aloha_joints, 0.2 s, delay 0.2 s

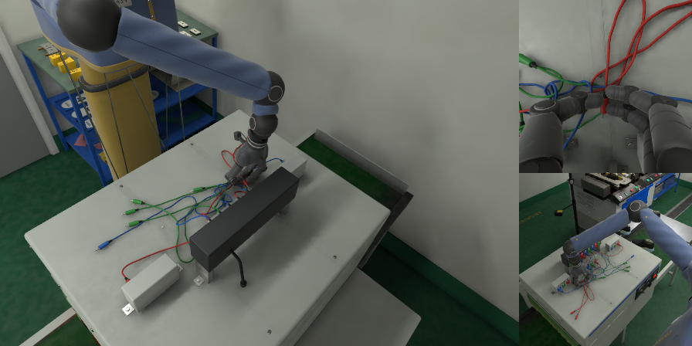R joints 104 16 -124 86 -70 21 75, 807 -93 13, -15 -9 -98, 13 99 -11, 2, tips 0 -14 159, 15 9 160, -15 12 161. Torso joints 933. Base. Camera 1302 -660 887, -41 54 -74, 73 68 9
[1.819, 0.288, -2.157, 1.504, -1.216, 0.374, 1.305, 0.01, 0.000, -0.014, 0.159, 0.015, 0.009, 0.160, -0.015, 0.012, 0.161, 0.933, 0.000, 0.000, 0.000]

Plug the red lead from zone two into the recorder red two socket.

[1.862, 0.320, -2.136, 1.549, -1.242, 0.386, 1.300, 0.00, 0.000, 0.007, 0.145, 0.015, -0.007, 0.150, -0.015, -0.006, 0.150, 0.933, 0.000, 0.000, 0.000]
